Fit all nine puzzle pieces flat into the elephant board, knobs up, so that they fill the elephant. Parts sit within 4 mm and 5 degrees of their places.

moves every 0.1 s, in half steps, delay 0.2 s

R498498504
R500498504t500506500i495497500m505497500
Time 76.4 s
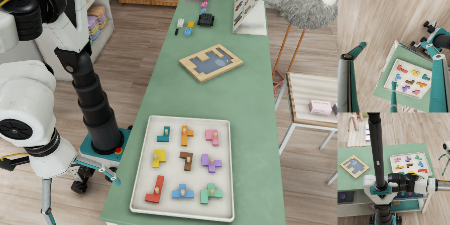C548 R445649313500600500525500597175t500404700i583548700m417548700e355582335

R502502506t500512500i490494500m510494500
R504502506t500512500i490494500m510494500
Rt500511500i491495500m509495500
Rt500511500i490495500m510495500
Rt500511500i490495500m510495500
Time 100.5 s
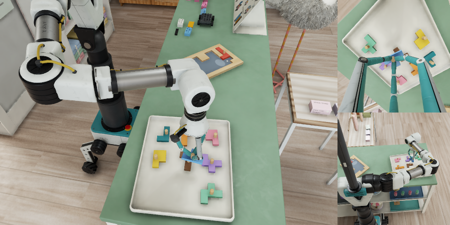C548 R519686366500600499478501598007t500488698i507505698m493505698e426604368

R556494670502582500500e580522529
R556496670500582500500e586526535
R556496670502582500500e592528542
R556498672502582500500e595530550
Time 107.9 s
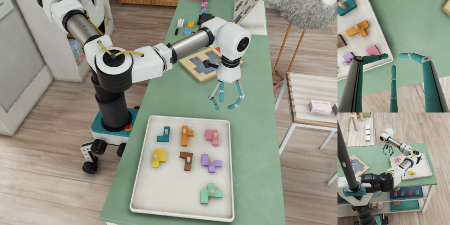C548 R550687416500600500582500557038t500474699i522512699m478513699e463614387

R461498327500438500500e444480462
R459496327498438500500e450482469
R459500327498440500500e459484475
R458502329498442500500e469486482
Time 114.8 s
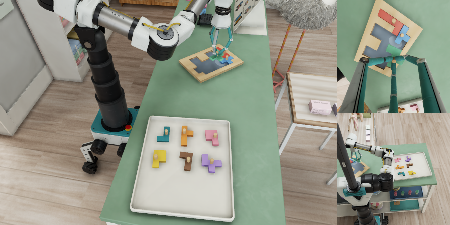C548 R555689507500600500551500414007t500491697i509505698m491505698e493626436

R501544522
R500530506502500498500
R498516504
hold
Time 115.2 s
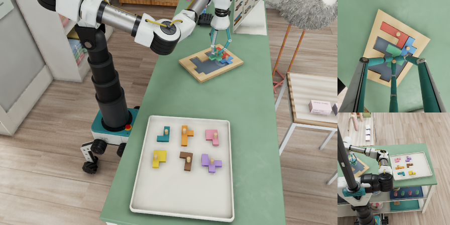C548 R556697516499600500547500412007t500491697i508505698m491505698e495629447

R498502502
R498500502
hold
hold
hold
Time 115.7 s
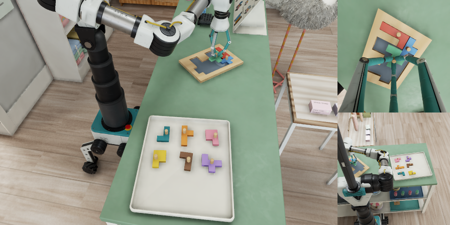C548 R556699516500600501547501412007t500491697i508505698m491505698e494630447

hold
R498502500
R498508498
R498512498
R498514498
R498514500
R500516502
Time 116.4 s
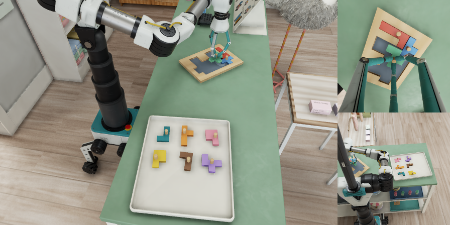C548 R556700515500600501547501412007t500491697i508505698m491505698e494630447

R502514502498502500500
R504512502
R504508502
R502506502500502500500
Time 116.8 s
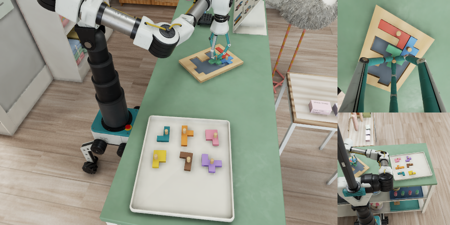C548 R556702515500600501547501412007t500491697i508505698m491505698e494632447

hold
hold
hold
Rt500508497i488494495m513493495
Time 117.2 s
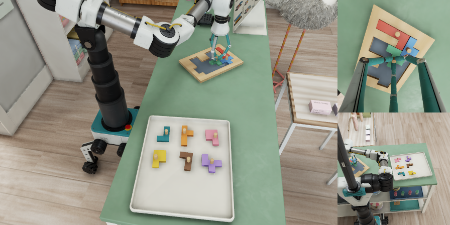C548 R557704515500600500546501411007t500491697i508505698m491505698e494632448

R498498502t500501500i500500501m500500501
Rt500499500i501500500m499500500
Rt500498500i501501500m499501500
Ri501501499m499501499
Rt500498500i502501500m498501500
R498496502t500490501i509505501m492505501
R500490502t500488501i510506501m491505501
R500474502t500490501m492505501
R498454498i504502501
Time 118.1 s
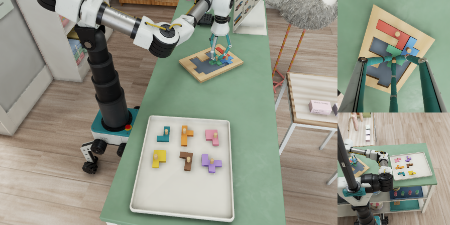C548 R557704515500600501546501411017t500486698i513508698m486508699e493632448

R489430477
R477414448t500499500e498470434
R460422403t500499501e481478393
R444440366e462488363
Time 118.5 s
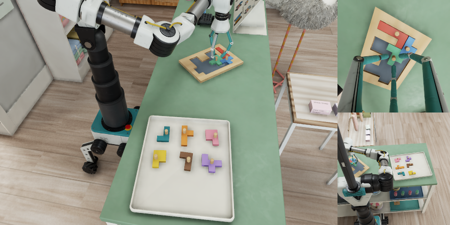C548 R557698515500600501546501411036t500476699i521512700m479512699e494630447

R436464342500502500500e441498346
R430480329
R428490327
R427496327498502502500
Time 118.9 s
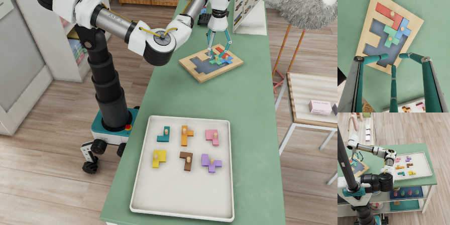C548 R550688497501600501546500411037t500475700i521512700m479512699e489628428

R427498327
R427498327e388482369
R428498327500502502500e383472377
R428498327
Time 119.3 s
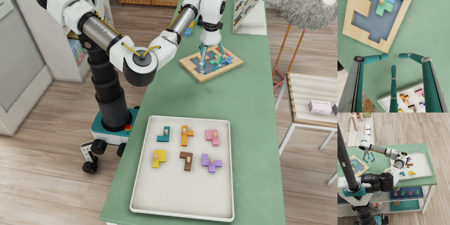C548 R539687470501600501545500411037t500475700i521512700m479512699e475628405

R428500327500502502500
R429500325
R428506327
R430512329498502500500
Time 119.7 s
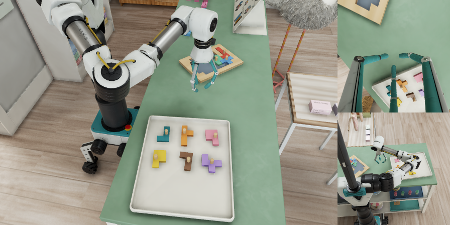C548 R529688443501600501544501410037t500475700i521512700m479512699e456624386

R434526342
R441538358
R454546395
R470548432e453486485
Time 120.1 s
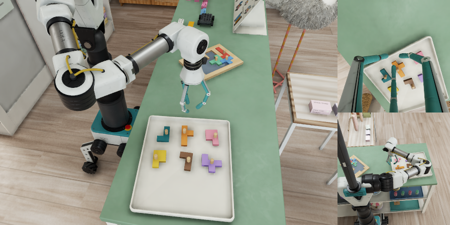C548 R518690416501600501543500410037t500475700i521512700m479512699e436618374

R484536467
R493522486
hold
hold
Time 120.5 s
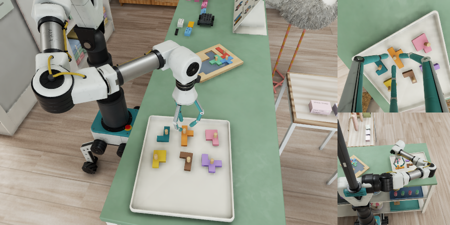C548 R512697402500600501543500410037t500475700i521512700m479512699e426616371

hold
hold
R500510504t500507500i495497500m505497500
R500522504t500512500i490494500m510494500
R500532504t500513500i489494500m510494500
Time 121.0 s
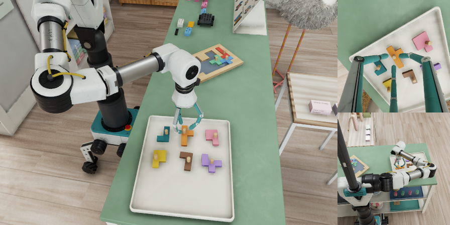C548 R512698402500600500543500410037t500475700i521512700m479512699e426615371

R500530502t500504499i495497499m505497499
R498520502t500511496i486492495m513493495
R498510502t500502499i498499499m502499499
Rt500508498i491495497m508496498
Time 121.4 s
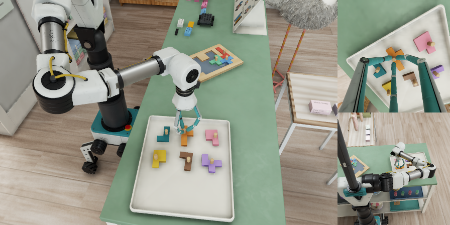C548 R512703402500600500543500410013t500488700i511507700m488507699e426617371

Rt500514496i484491494m515491495
Rt500521492i475485488m525485488
R500498502
R500492502t500518493i478486490m521487490
R500482502t500516494i480487491m519488491
R500464502i482488492m518489492
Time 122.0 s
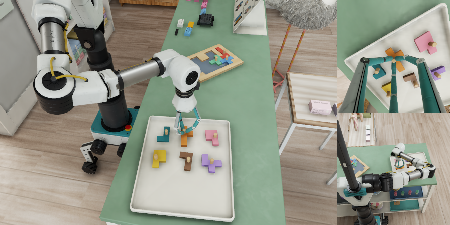C548 R512704402500600500543500410007t500490698i508505698m492505698e426618371

R498446502t500515495i483489492m517489492
R498438502t500514495m516490493
R498442502t500513495i484489493
R498458502i484490493m515490493
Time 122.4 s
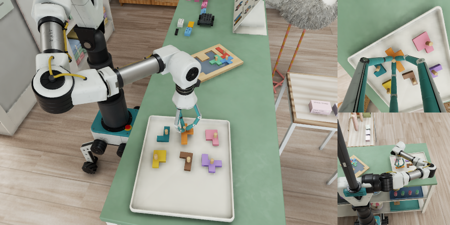C548 R513699402501600500543500410007t500490699i508505699m491505698e426616371

hold
R498488504500500502500
hold
hold
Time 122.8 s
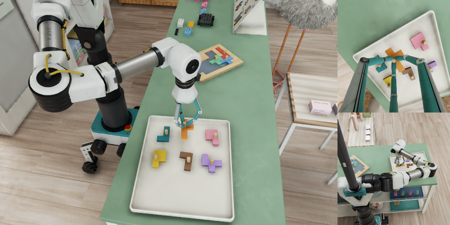C548 R513693401501600500543500410008t500490698i508505699m491505698e426614370

hold
R503490512500494500500
R510484527500484500500
R521474549500468500500
R530468570500450500500
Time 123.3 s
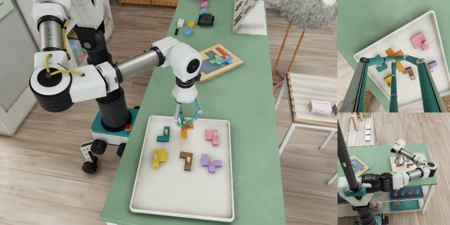C548 R512692402500600500544500410008t500490698i508506699m491505698e426614370

R540466597500432500500e569512522
R549470617500420500500
R556476632500412500500
R560484638500408500500i484489493m516490493
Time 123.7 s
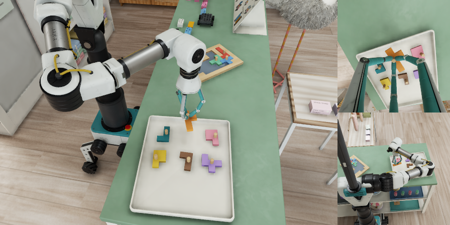C548 R517689411500600500562501422008t500490698i508506699m491505698e433616373

R559490642500406500500
R561494642500406498500
R561496644500406498500e606512573
R561496642500408498500
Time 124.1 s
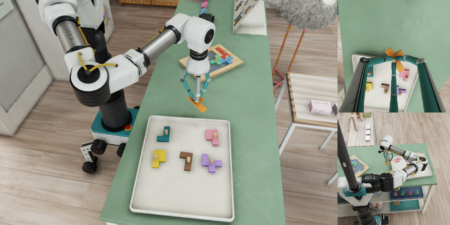C548 R526686431499600500591501459007t500490698i508505699m491505698e450620380

R561496642500408498500
R561496642500406498500
R561496644500406498500
R559498644500406500500
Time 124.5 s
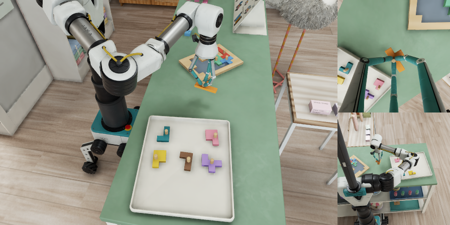C548 R535686452499600500600501507007t500490698i508505699m491505698e467621393

R559500644500408498500
R559504642500410498500
R559510640500420498500e573486617
R558518634500432498500
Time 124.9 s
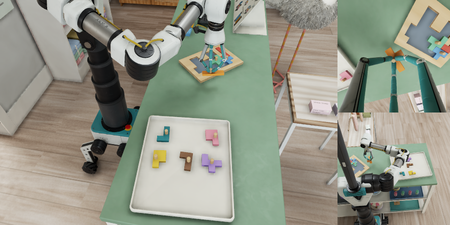C548 R545686474499600500584501554007t500490698i508505699m491505698e482621409

R549532617500452498500
R538546593500468498500
R523550557
R510548531
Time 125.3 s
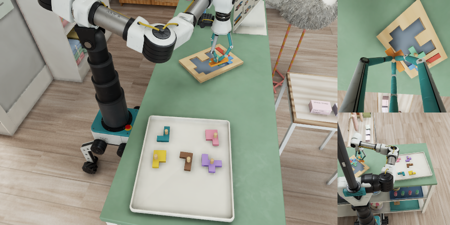C548 R554689494499600500557501582007t500490698i508505699m491505698e492620427

R503536512
R500524504
R500514502
hold
